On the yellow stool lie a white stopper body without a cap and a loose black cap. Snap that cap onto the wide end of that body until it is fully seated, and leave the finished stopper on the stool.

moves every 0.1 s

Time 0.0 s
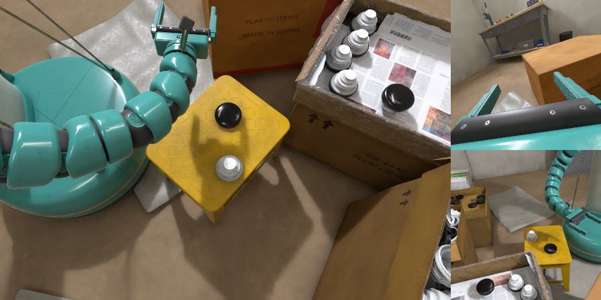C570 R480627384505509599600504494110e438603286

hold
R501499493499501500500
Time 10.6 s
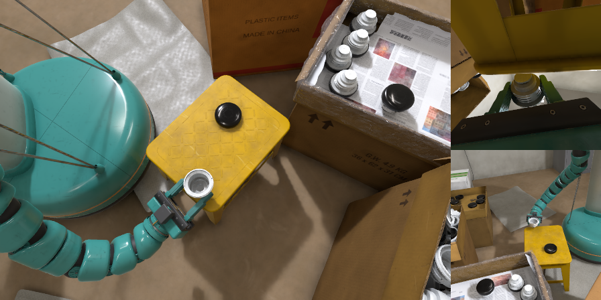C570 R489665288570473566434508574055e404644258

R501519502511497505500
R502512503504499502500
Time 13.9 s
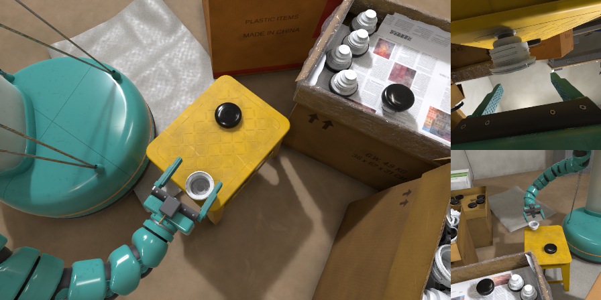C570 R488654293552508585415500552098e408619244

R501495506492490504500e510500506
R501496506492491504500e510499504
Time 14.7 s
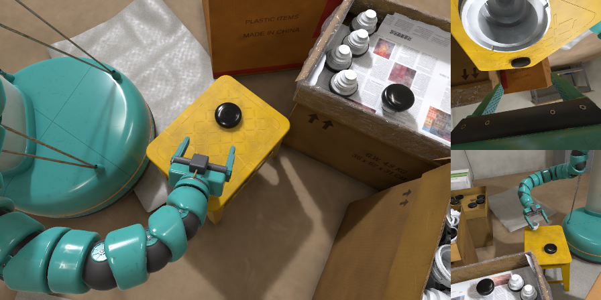C570 R493654309519551584402500522098e427613249

R518512545478493504500e545494521
R517510541480494503500e544498524
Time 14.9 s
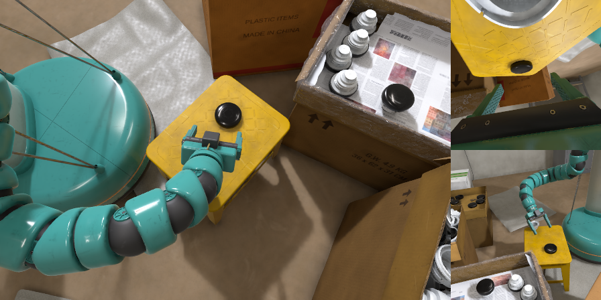C570 R498658320512568573401500516098e437611253

R515509535483495502500e540500525
R511508529487496502500e533505525
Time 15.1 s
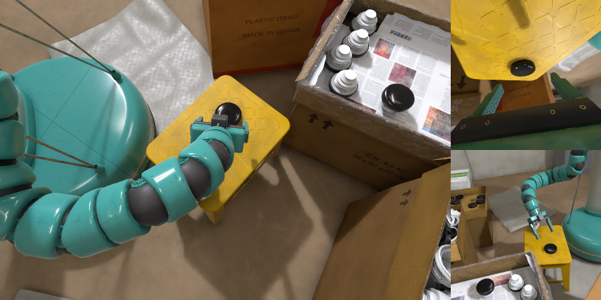C570 R501660327508576565401500512098e445611258

R509505523490497501500e526506522
R507503516492498500500e518505518
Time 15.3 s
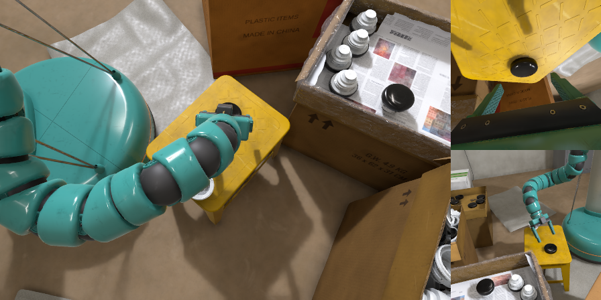C570 R503661331506580560400500510098e451613263

R503502511494499500500e512505514
R501501506
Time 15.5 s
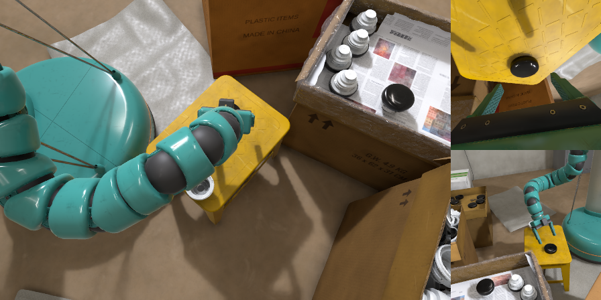C570 R504662333506582557400500509098e454614266

hold
hold
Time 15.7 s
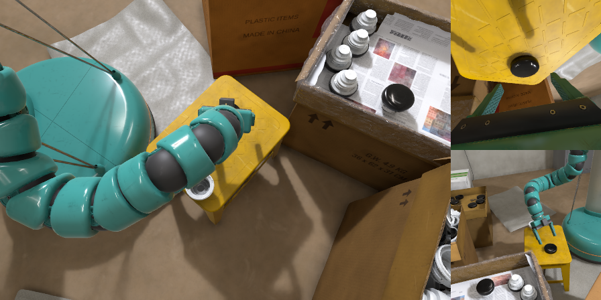C570 R504662333506582557400500509098e454614267

R500501501
R500508506
